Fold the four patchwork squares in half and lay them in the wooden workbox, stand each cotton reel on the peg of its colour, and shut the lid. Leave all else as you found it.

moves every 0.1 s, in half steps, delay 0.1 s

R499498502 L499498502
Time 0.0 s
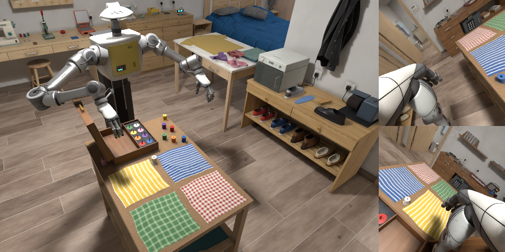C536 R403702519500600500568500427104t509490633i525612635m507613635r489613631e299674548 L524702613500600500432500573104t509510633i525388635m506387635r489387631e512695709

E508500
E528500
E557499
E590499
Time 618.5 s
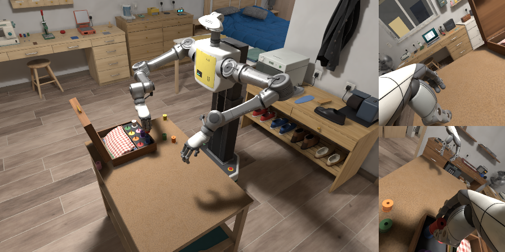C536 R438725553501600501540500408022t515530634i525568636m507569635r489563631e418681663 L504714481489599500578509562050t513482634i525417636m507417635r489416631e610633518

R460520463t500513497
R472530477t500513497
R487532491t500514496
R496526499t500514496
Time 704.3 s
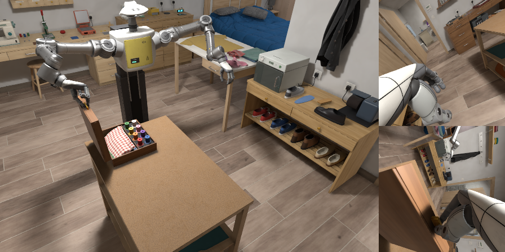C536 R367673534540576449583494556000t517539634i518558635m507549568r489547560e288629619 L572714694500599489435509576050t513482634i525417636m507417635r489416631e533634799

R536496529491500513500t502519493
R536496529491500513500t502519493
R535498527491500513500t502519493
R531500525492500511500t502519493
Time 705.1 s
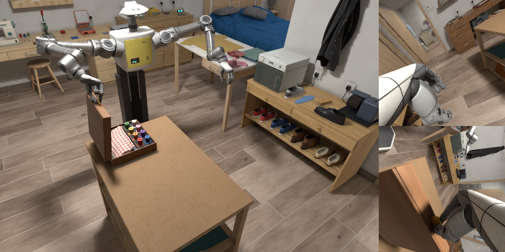C536 R380673542527576440582515556000t517539634i518558635m507549568r489547560e288627620 L573714694500599489435509576050t513482634i525417636m507417635r489416631e533634799

Rt502519493
Rt502519493
Rt502519493
Rt502519493
R499498504499500502500t502519493
R503498507498500503500t502519493
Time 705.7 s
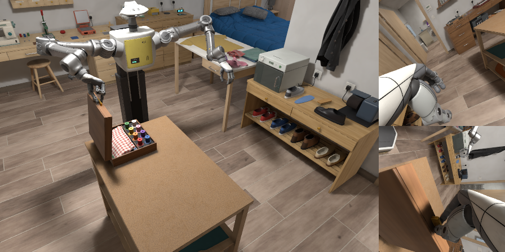C536 R381673543526575440582516556000t517539634i518558635m507549568r489547560e288627620 L572714694500599489435509576050t513482634i525417636m507417635r489416631e533633799

R509500511496500505500t502519493
R516502516495500506500t502520493
R520502520493500510500t502520492e509498491
R525504523492500511500t502520492
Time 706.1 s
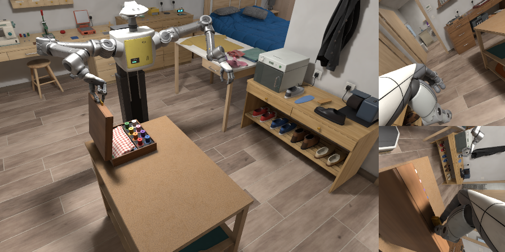C536 R383674545523575438581520555000t517539634i518558635m507549568r489547560e289627619 L572714694500599489435509576050t513482634i525417636m507417635r489416631e533633799

R530508527492500511500t502520492
R533510529491500513500t502519493
R535512530489500515500t502519493
R533514529489500515500t502519493
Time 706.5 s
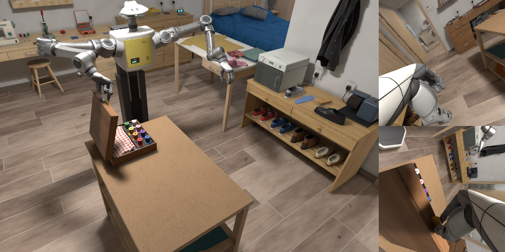C536 R388675548518573434579529554000t517540634i518558635m507549568r489547560e291628617 L573714694500599489435509576050t513482634i525417636m507417635r489416631e533633799

R533514529491500513500t502519493
R533516529491500513500t502519493
R533518529489500515500t502519493
R532518528489500515500t502519493
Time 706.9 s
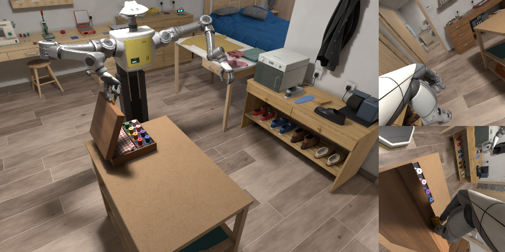C536 R396678554510569428575542551000t517539634i518558635m507549568r489547560e295631612 L573714694500599489435509576050t513482634i525417636m507417635r489416631e533633799

R532520528489500515500t502519492
R530522527489500515500t502519492
R530524527491500516500t502519492
R530524527492500514500t502519493e548522468
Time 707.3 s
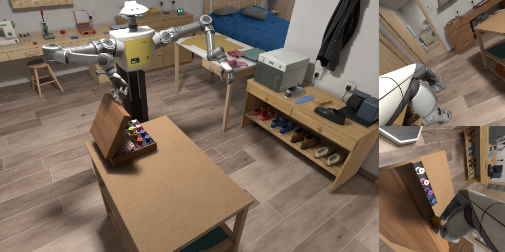C536 R403682558503564423570554547000t517539634i518558635m507549568r489547560e302635606 L573714694500599489435509576050t513482634i525417636m507417635r489416631e533633799

R528526525491500513500t502519493e548520471
R527526524489500515500t502519493e548524471
R527528524489500515500t502520493e553524471
R527530524489500515500t502520493e554524473
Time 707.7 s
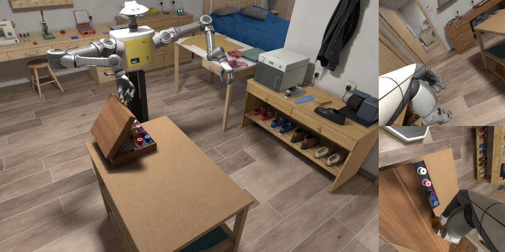C536 R409686562497560420565562544000t517539634i518558635m507549568r489547560e311640600 L573714694500599489435509576050t513482634i525417636m507417635r489416631e533633799

R525532523489500515500t502520493e553528474
R524532522491500516500t502519492
R522532521492500514500t502519492
R522534521491502513500t502519492
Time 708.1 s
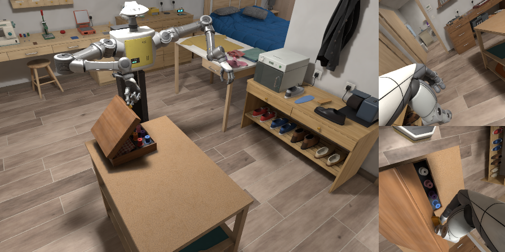C536 R415692566491553416558572539000t517540634i518558635m507549568r489547560e322645595 L573714694500599489435509576050t513482634i525417636m507417635r489416631e533633799

R520536520491502513500t502519493
R520536520491500513500t502519493
R518538520492500514500t502519493
R517538517491500516500t502519493
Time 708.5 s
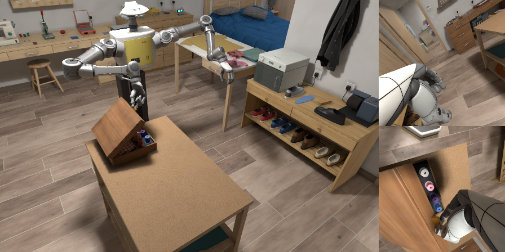C536 R421700570486546412550580533000t517539633i518558635m507549568r489547560e333651591 L573715694500599489435509576050t513482634i525417636m507417635r489416631e533633799

R516538516489500515500t502519493
R513540517491500513500t502519493
R513542517491500513500t502519493
R512542514491500513500t502520493
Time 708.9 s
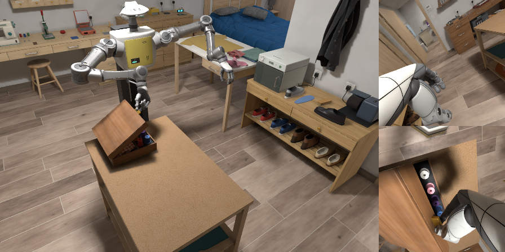C536 R425707573482538409542587528000t517539634i518558635m507549568r489547560e343657590 L573715694500599489435509576050t513482634i525417636m507417635r489416631e533633799

R512542514491500513500t502520493
R509542514492500514500t502519493
R509544511491500516500t502519493
R507544510489500515500t502519492
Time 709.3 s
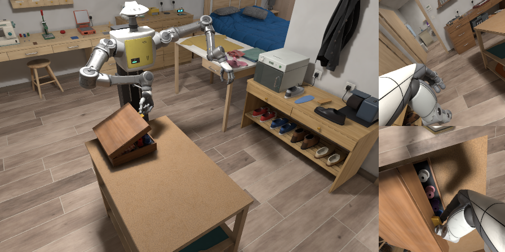C536 R429715576479530407533592522000t517540634i518558635m507549568r489547560e353663590 L573714694500599489435509576050t513482634i525417636m507417635r489416631e533633799

R505544511491502513500t502519492
R503544510491502513500t502519493
R503546510492500514500t502519493
R503544507492500514500t502519493
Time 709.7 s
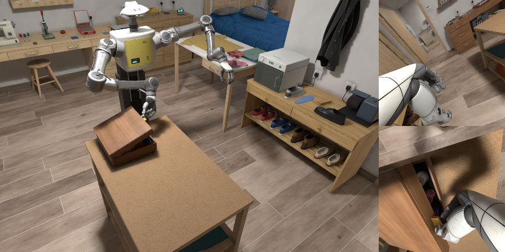C536 R432724578475521405524596516000t517540633i518558635m507549568r489547560e362669591 L573715694500599489435509576050t513482634i525417636m507417635r489416631e533633799

R499540504492500511500t502519493
R498536503493500510500t502519493
R498534503493500510500t502519493
R496530502494500508500t502519493
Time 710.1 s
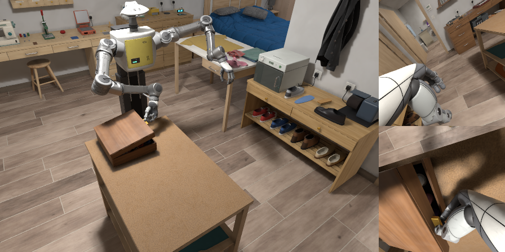C536 R433731579474515404516598511000t517540634i518558635m507549568r489547560e369675593 L573715694500599489435509576050t513482634i525417636m507417635r489416631e533633799

R494524501495500506500t502519493
R494518501495500506500t502519493
R493512500t502519493
Rt502519493
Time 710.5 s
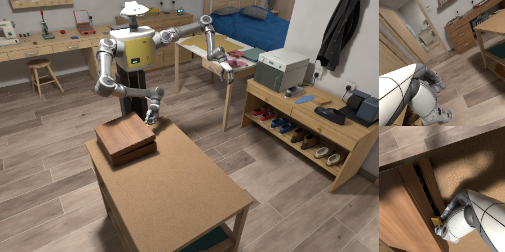C536 R434737579474509404510599506000t517540634i518558635m507549568r489547560e373678595 L573714694500599489435509576050t513482634i525417636m507417635r489416631e533633799

Rt502519493
Rt502519493
Rt502519493
R493502500t502519493
R493506500500502503500t502519493
R493508500499502504500t502519493
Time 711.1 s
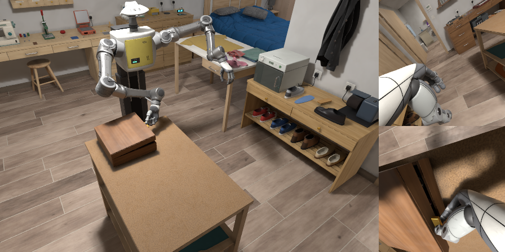C536 R434738580474508404510599506000t517540634i518558635m507549568r489547560e373679595 L573714694500599489435509576050t513482634i525417636m507417635r489416631e533633799

R494510501496500505500t502519493
R494510501t502519493
R494510501498500503500t502519493
R494510501t502519493
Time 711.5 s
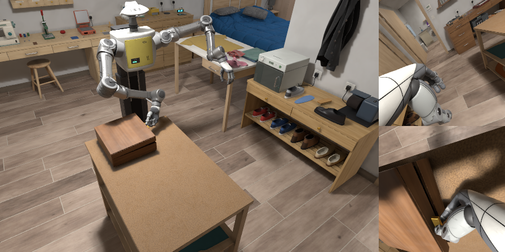C536 R434740580474506404507600505000t517540634i518558635m507549568r489547560e375680596 L573715694500599489435509576050t513482634i525417636m507417635r489416631e533633799

R496510499498500503500t502519493
R494508501498500503500t502519493
R494506501t502519493
R496506499499502502500t502519493
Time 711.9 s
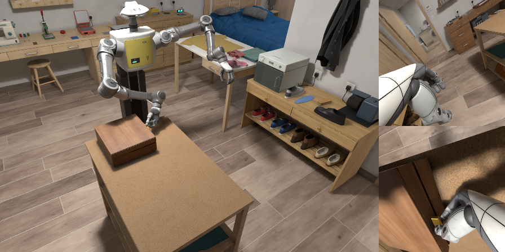C536 R434742580474504404505600503000t517540634i518558635m507549568r489547560e376682596 L573714694500599489435509576050t513482634i525417636m507417635r489416631e533633799

R494504501t502519493
R493504500499500502500t502519493
R493502500499500502500t502519493
R493502500499500502500t502519493
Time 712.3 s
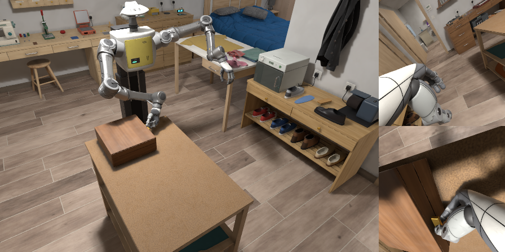C536 R435743580473504404504600503000t517540634i518558635m507549568r489547560e377683597 L573714694500599489435509576050t513482634i525417636m507417635r489416631e533633799

R493502500499500502500t502519493
R494504501t502519493
Rt502519493
R493504500499500502500t502520493
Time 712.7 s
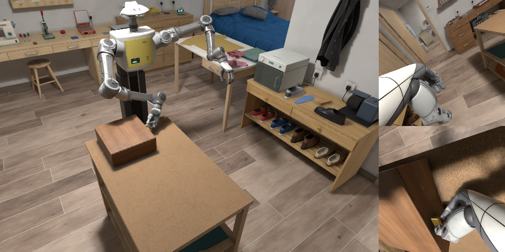C536 R435744580473503404503600502000t517539634i518558635m507549568r489547560e377683597 L573714694500599489435509576050t513482634i525417636m507417635r489416631e533633799

Rt503520493
Rt503520493i503483493
R497498500t503520492
R496498499
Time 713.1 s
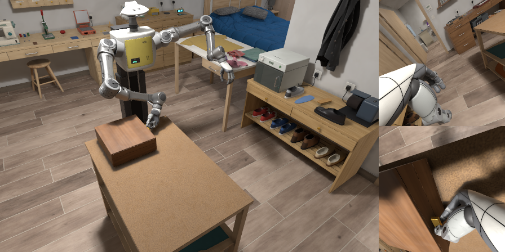C536 R435744580474502404502600501000t517539634i518557635m507549568r489547560e377683597 L573715694500599489435509576050t513482634i525417636m507417635r489416631e533633799

Rt503520492
Rt502520493
Rt502520493
Rt502520493
Rt502515495i502487495
R493500500501502498500t501505498i501495498
Rt500499500i500501500
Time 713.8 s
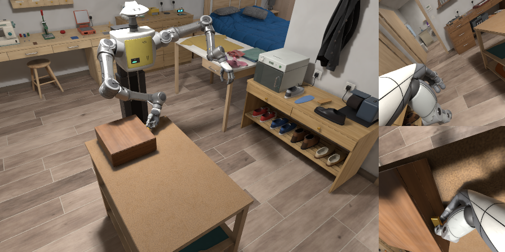C536 R435744580473502404502600501000t517539634i518558636m507549568r489547560e378683597 L573714694500599489435509576050t513482634i525417636m507417635r489416631e533633799

hold
R496498499i500501500
Rt500500499i500501500
Rt500497500i500503500
Rt499493500i499509500m500499503r500498503
Rt498488500i498515499m500499505r500499505
